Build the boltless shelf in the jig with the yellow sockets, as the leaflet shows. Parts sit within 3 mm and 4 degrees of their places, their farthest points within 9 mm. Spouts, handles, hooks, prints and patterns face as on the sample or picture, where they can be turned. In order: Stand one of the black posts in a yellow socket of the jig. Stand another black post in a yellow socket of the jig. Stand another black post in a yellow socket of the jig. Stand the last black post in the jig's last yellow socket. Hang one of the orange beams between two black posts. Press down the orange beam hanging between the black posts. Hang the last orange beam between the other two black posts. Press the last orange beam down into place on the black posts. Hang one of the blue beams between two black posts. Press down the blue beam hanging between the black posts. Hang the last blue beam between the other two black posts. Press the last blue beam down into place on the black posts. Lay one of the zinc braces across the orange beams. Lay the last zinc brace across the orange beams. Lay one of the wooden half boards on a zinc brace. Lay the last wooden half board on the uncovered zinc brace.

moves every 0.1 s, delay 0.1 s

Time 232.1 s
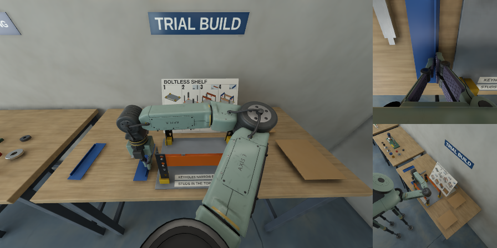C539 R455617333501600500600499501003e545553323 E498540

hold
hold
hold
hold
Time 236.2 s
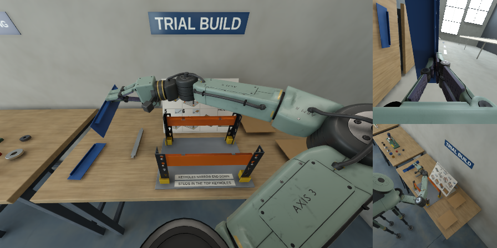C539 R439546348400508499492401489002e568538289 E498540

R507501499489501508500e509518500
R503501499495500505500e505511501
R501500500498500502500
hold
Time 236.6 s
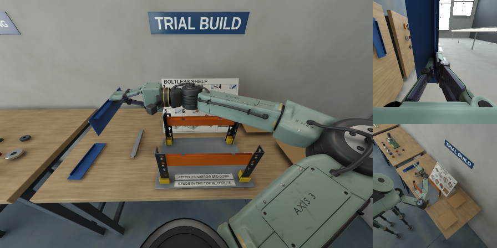C539 R441546348400500499500400500002e570542289 E498540

hold
B500498500
B500493500
B500485500
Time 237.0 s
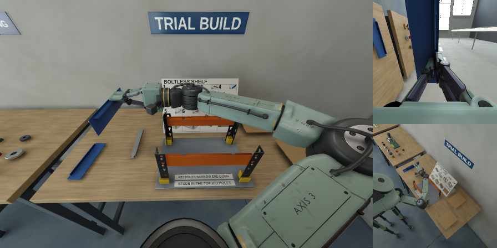C539 R441546348400500499500400500002e571542289 E498540

B500477500
B500470500
B500465500
B500461500
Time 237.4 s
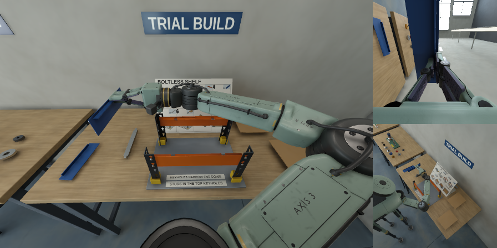C539 R441546348400500499500400500002e571542289 E498540

B500460500
B500460500
B500461500
R500499499 B500464500
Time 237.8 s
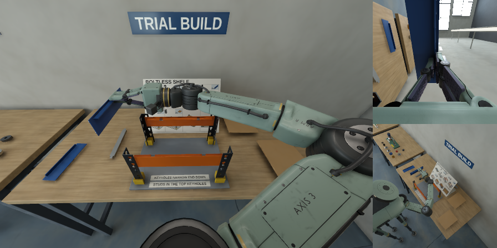C539 R441546348400500499500400500002e568542289 E498540

B500470500
B500476500
R499500500 B500483500
B500491500
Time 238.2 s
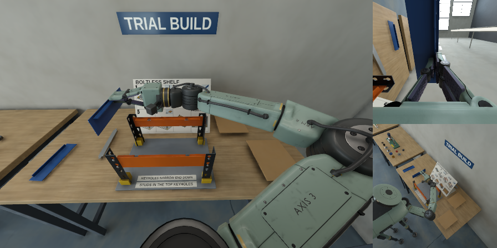C539 R441546348400500499500400500002e570542289 E498540

hold
hold
hold
hold
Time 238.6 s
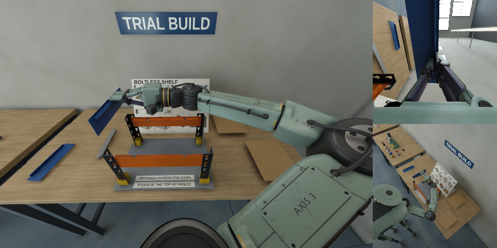C539 R441546348400500499500400500002e571542289 E498540

hold
hold
R500493500
R500486500e496488496
R500478500e493479492
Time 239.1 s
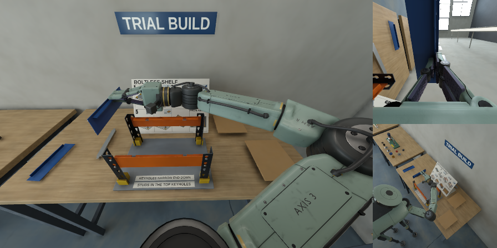C539 R441543348400500499500400500002e570540288 E498540

R500474499e491476490
R500476499e491478491
R500484500e494486494
hold
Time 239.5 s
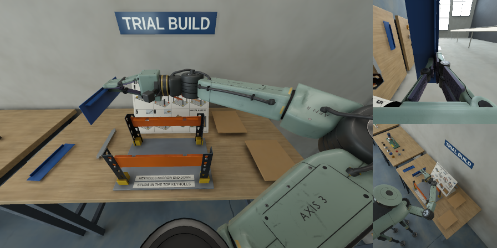C539 R441535348400500499500400500002e566531285 E498540

R500498500
hold
hold
R500501500
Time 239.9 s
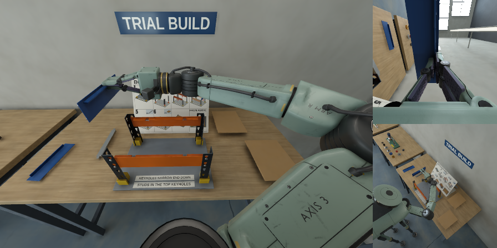C539 R441534348400500499500400500002e566531284 E498540

R501511502
R503532504
R503555505e509527514
R501566501e510531515
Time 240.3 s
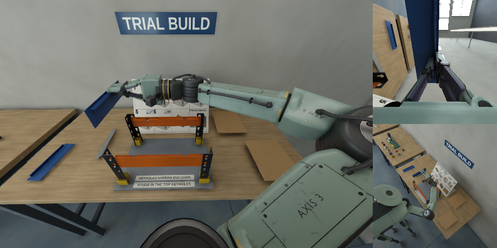C539 R442546349400500499500400500002e569537288 E498540

R499555496e507526512
R499531495e503513505
R500512498
hold
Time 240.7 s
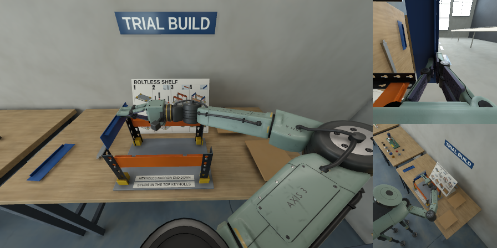C539 R442562348400499499501400500002e571545291 E498540

hold
hold
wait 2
R499498500
hold
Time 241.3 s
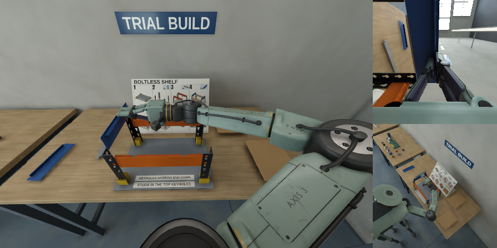C539 R442562348400500499500400500002e570544291 E498540

hold
hold
R500503500
R500507499
R500513499
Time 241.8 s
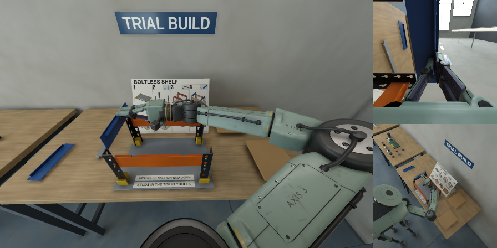C539 R441562348400500499500400500002e571545291 E498540

R500518500
R500522501
R500523500
R500522500
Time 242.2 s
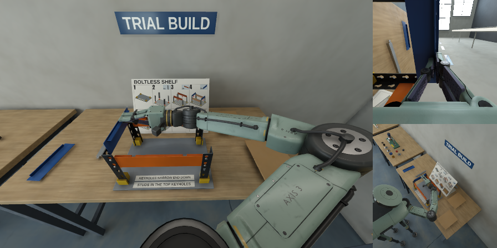C539 R441570348400500499500400500002e572551294 E498540

R500519500
R500515500
R500510500
hold
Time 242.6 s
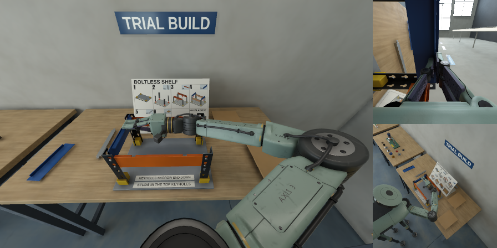C539 R441577348400500499500400500002e572555295 E498540

hold
hold
R499501500499499503500
R497502500499499505500
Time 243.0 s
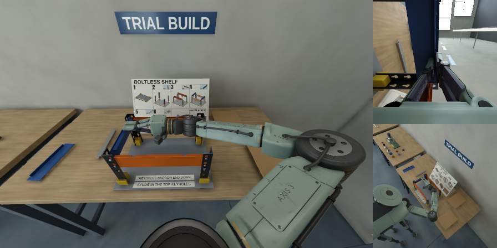C539 R441578348400500499500400500002e572556296 E498540

R497502500499499505500
R497501500500500503500
R498500500500500502500
hold
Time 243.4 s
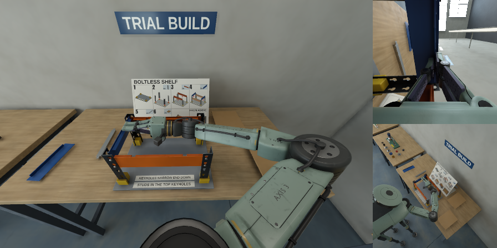C539 R440579348400494498506400500002e572562298 E498540

hold
hold
R499499499
R497500499
R496500499
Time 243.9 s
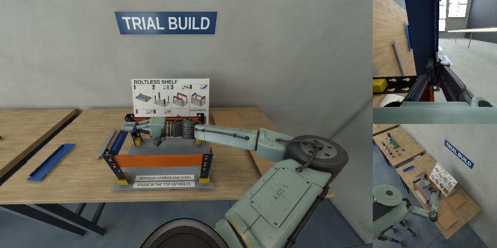C539 R440579348400494498506400501002e572562298 E498540

R496500500
R496500500499499501500
R496500500499499502500
R495501501500499502500
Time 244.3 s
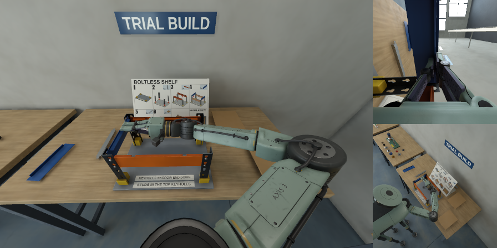C539 R439579348400493498507400501002e572563298 E498540

R495501501
R493501500
R490500500
R488500499500499499500
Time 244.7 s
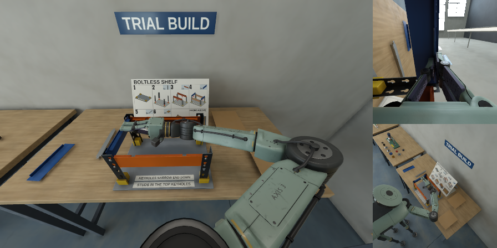C539 R438579348400492498508400500003e571563300 E498540

R489500499500500499500
R489501499
hold
hold
